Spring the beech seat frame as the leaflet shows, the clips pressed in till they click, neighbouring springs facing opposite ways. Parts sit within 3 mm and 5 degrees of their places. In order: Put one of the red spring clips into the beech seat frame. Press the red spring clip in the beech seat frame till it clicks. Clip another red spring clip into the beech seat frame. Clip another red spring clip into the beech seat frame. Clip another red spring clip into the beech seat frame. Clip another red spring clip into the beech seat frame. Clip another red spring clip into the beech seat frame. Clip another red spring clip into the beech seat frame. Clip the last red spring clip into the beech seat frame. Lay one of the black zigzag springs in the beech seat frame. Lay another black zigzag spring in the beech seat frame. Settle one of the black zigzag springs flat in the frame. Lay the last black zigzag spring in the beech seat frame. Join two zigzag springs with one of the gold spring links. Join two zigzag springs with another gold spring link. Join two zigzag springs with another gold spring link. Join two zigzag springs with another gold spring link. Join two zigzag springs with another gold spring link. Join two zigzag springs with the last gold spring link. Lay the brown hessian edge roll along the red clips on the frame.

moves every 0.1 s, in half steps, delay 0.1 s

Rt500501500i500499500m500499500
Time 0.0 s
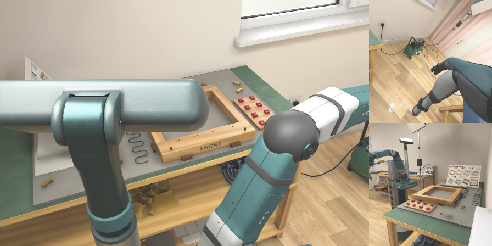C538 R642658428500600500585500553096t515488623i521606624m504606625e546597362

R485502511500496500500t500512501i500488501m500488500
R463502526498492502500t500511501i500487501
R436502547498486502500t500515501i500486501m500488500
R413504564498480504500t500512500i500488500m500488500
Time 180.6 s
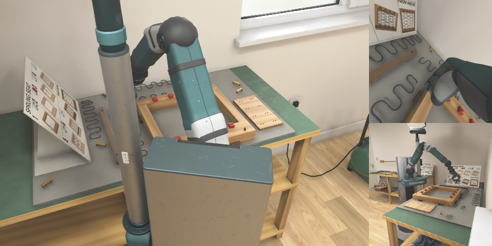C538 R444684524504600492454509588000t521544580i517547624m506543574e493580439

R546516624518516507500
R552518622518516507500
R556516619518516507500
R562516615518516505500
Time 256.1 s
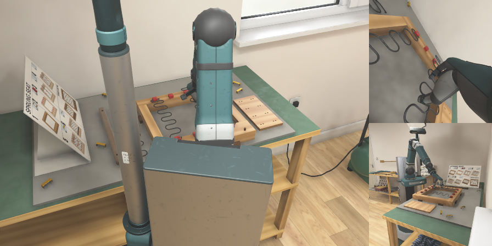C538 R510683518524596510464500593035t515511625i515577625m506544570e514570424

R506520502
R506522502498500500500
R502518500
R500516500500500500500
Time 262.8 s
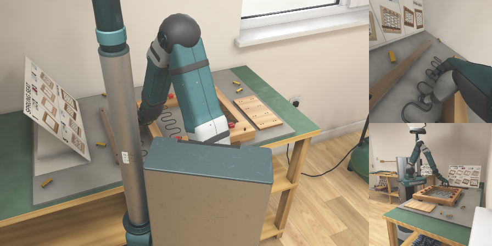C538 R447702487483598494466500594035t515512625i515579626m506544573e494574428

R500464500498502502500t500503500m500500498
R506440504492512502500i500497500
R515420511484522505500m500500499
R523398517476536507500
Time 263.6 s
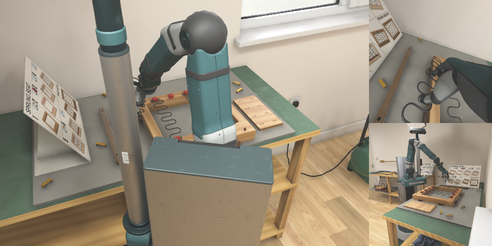C538 R453669491470593479501522597034t515512625i515578626m506544570e507567410

R541432526464562506500
R541460526464564506500
R541478526464566504500
R541492526466568502500
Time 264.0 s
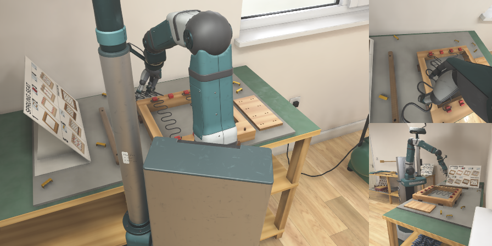C538 R460656496455585474539545580034t515512625i515578626m506544570e509567409

R541498526468568500500
R541502524468568498500
R541502524470566495500
R539502522470566492500
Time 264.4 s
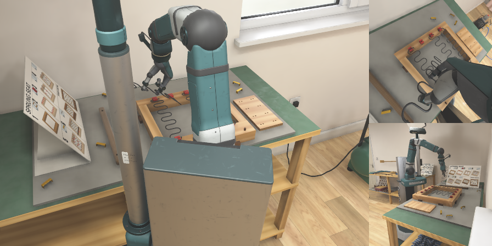C538 R467655501444580480570559540034t515512625i515578626m506544570e507568416

R539500522471566489500
R537500522471568487500
R535500522473566485500
R533504522473566481500
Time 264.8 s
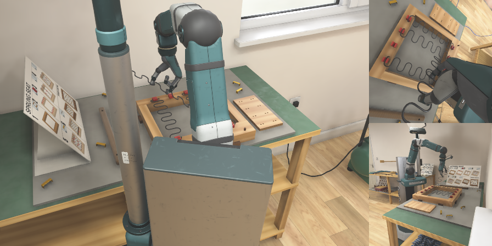C538 R476655506443582491582557491034t515512625i515578626m506544570e506571426

R533506522473566479500
R533516522473566475500
R533528522475564473500
R531554524474562469500
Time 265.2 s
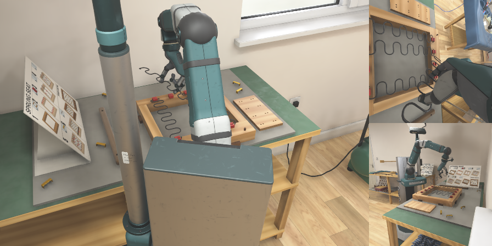C538 R483658511454589499574538445034t515512625i515578626m506544570e504577438

R531574524476560467500
R529590525476556467500
R527590523480550467500
R521574517485538473500
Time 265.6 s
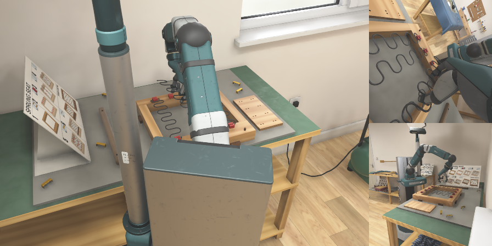C538 R491674516476597498550511414034t515512625i515578626m506544570e503589454

R513552511489526481500t501503499
R506526506496512490500
R502510502
hold
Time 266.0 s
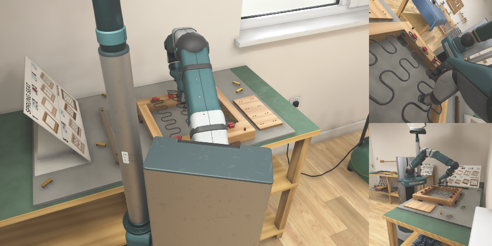C538 R494683518487599495536500407034t515512624i515578626m506544570e502600464

hold
hold
R500510500498500500500
R500520502496498500500
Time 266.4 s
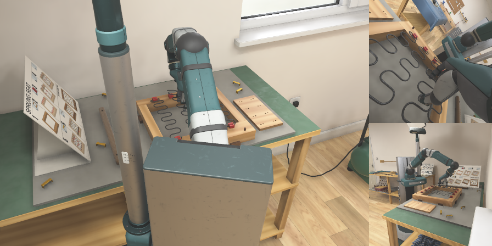C538 R494683518487599495537500407034t515512624i515578626m506544570e502600464

R500522502
R500518502
R502514500
R502514500
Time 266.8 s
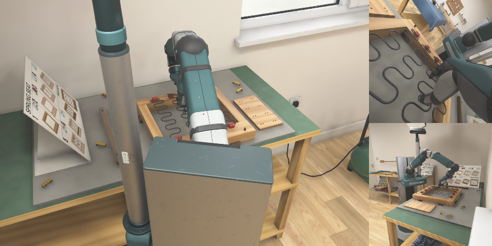C538 R493687518487599493537498407034t516512624i515578626m506544570e502602466

R500510500
Rt500503500i500496499
Ri500496499
Rt499503500
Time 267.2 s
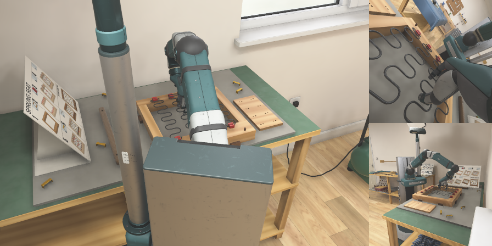C538 R494689518486599493537498407031t516514624i515576625m506544570e502603466

Rt499502500i500498500
Rt500501500i500500501
R500500500498500500500t500498500i500502500
Rt500496500i500503500
Rt500494500i500505500
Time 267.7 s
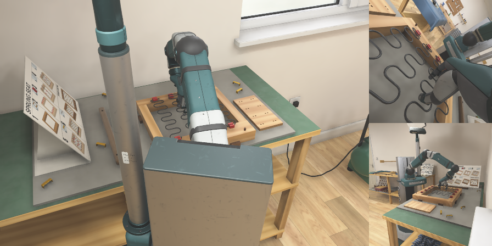C538 R493689518487599492537498407033t515513624i515578625m506544570e502603466

Ri500508500m500500502
Ri500508500m500500503
Rt500499500m500500503
R502498500i500501500m500500502
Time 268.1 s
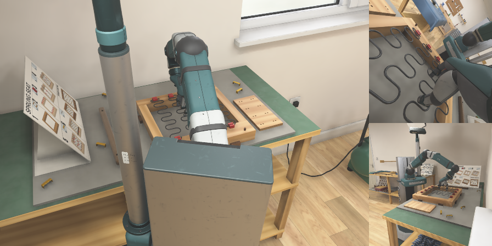C538 R493689518487599492537498407041t515509624i515586625m506544572e502603466

R502490500i500499500
R502480502i500498500m500500501
R502470502
R502464500
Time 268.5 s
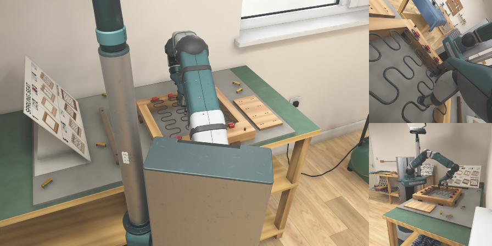C538 R494686518486599492537498407041t515508624i515585625m506544574e502603466

R502466500
R500470500
R500484500
hold
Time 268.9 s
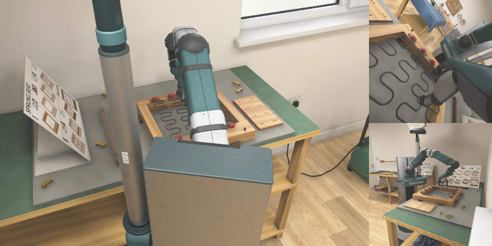C538 R494680518486599492537498407041t515509624i515585625m506544574e502601464

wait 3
Ri500501500
Rt500495501i500506501
Rt500488501i500513500
R500498500t500485500i500515499
Rt500485498i500514497
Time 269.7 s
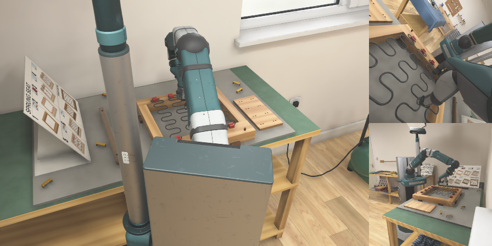C538 R494680518486599492537498407049t515504625i515591626m506544574e502600464

Rt500490498
hold
hold
Rt500499500
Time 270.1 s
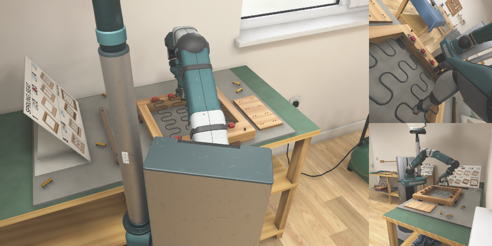C538 R494680518486599492537498407071t515488623i515605623m506544574e502600464

hold
hold
hold
R507500514507490512500t500503501i500495502
R516502531513478525500t500511501i500482497
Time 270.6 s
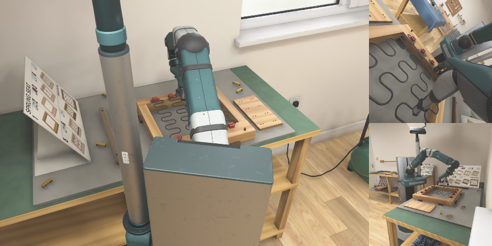C538 R494680518486599492538498407071t515488623i515605623m506544574e502600464

R524502547522464535500t500511501i500482496
R529502559528454541500t500512500i500486492
R531500565532446540500t500509496i501488485
R531500569534440536500t500511490i502489488
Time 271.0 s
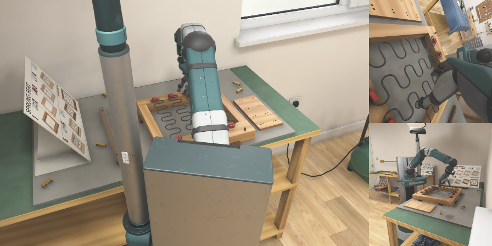C538 R498680529462593500558524422048t515501624i515585618m506544574e507599464

R530502571536436532500t501513483i502489491
R528502571535434526500i501491498
R528502571537434520500t501511491i501495500
R525502569537432514500t501510496i501495500
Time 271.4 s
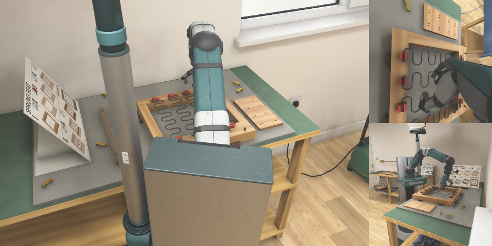C538 R504680543443582499577553463027t516515608i517571608m506544574e512599464

R525500569539432510500t501511499i501495500
R526500571538430504500t500505499i500498499
R523500569538430498500t500502499i501495498m500500498
R523500569536430494500t500501500i500498500m500500501
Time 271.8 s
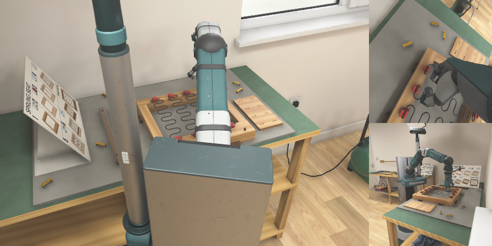C538 R509680557441580490578560517015t517526606i518567607m506544574e516601466

R521498567535430488500m500500501
R521502567535432484500t500503500m500500501
R519508565535432480500t500504498i500495498m500500499
R517516563535434476500t501502500i499500500m500500499
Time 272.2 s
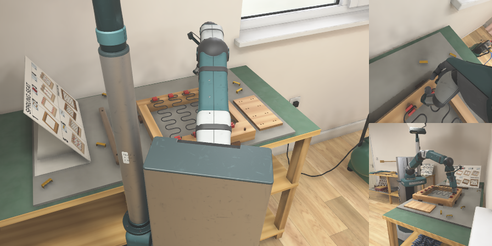C538 R514680570455588484562544565012t517527606i518565608m506544575e518606469

R517530563535434472500i500501500
R515542561532436468500t500500501m500500501
R515554557530440466500
R513558551530448466500
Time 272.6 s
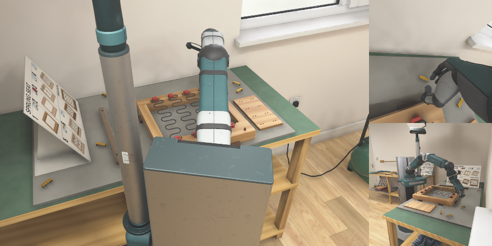C538 R518687583480597489530516594010t518529606i518565607m506543574e519613473

R510550542525460473500
R507536528517472479500
R503520516509486488500
R500508504504494496500
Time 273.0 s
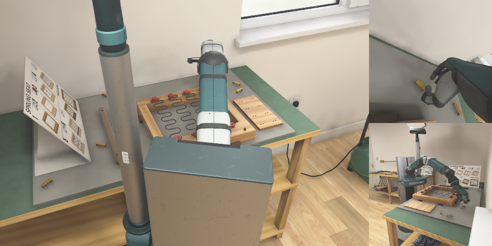C538 R521696591500600501506499600010t517529606i518565607m506543575e519620476

hold
hold
hold
R500516500
R498534500
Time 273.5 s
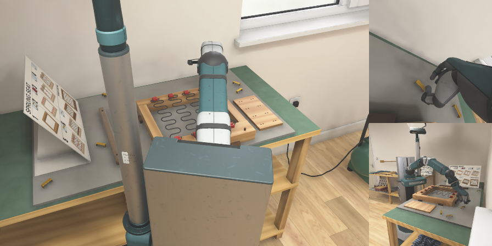C538 R521696591500600502505498600010t517529606i518565607m506543575e519620476

R498542500
R500536502
R506524506
R511514513500502500500
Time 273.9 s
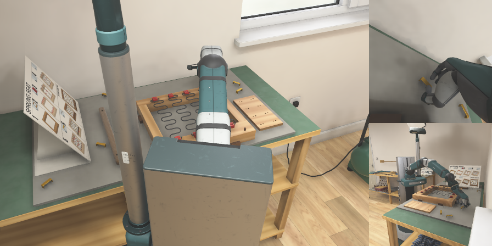C538 R521703591500600502505498600010t517529606i518565607m506543575e519624478

R511506519
R509502522
R507500514
R502496504
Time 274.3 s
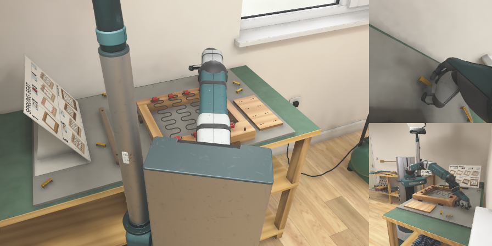C538 R523705595500600501506499600010t517529606i518565607m506543575e520631480

R498480494502498500500
R493464488502496498500
R487456489504488492500
R482462493505480486500
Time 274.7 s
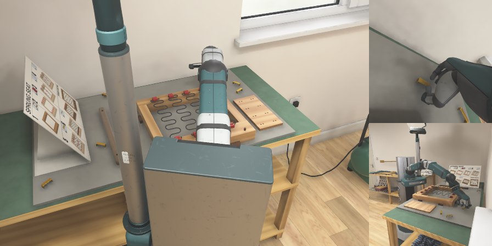C538 R523702594501600502505498600010t517529606i518565607m506543575e519628479

R482474497505480486500
R486484499503484490500
R494492498502492494500
hold
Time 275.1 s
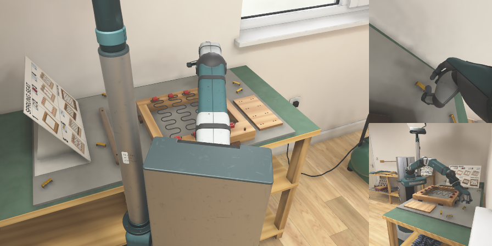C538 R520696593509599506492494600010t517529606i518565607m506543575e518621477

hold
hold
hold
R500518504500494496500
R502536508500492492500
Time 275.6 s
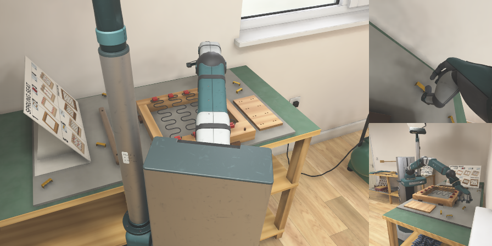C538 R520695593510599507491494599010t517529606i518565607m506543575e518621476

R502546506500492494500
R502538504
R500524500
hold
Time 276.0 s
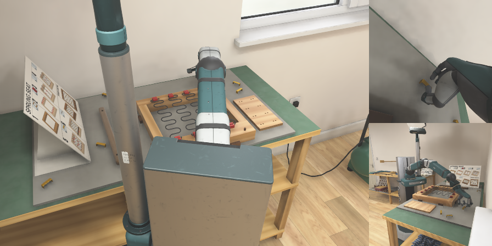C538 R520703594514599507486495599010t517529606i518565607m506543575e518626478

hold
hold
Rt500505500i500495500
hold
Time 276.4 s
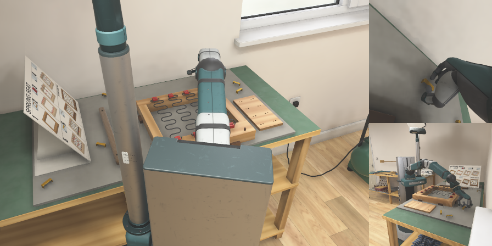C538 R520704595514599507486495599010t517529606i518565607m506543575e518627479

hold
Ri500495500
Ri500495500
Rt500501500
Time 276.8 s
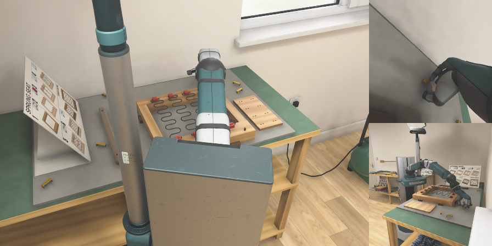C538 R520704595514599507486495599002t517534606i518559608m506543575e518627479

Rt500502500i500495500
Rt500503500i500495500
Rt500500499i500499499
Rt501501498i501498498m500500497
R502500500
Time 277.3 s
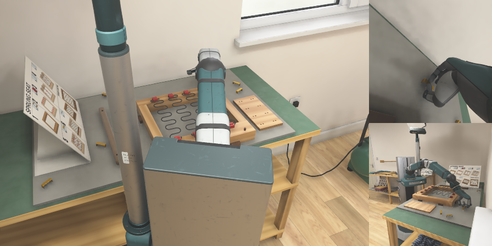C538 R520704595514599507486495599000t517534607i518556609m506543574e518627479

R502484500t501503499i501497499m500500497
R500464496t500503499i500497499m500500497
R491446484
R482436469
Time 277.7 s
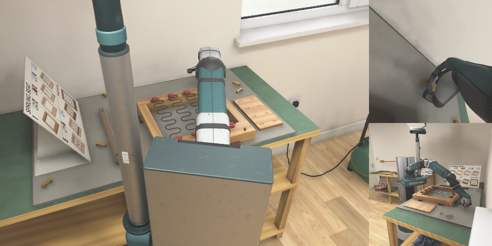C538 R520701594514599507486495599000t518534606i519556608m506543571e518625478

R472426451500498500500
R465426438500496500500
R458436426498494500500m500500499
R454452418498494502500
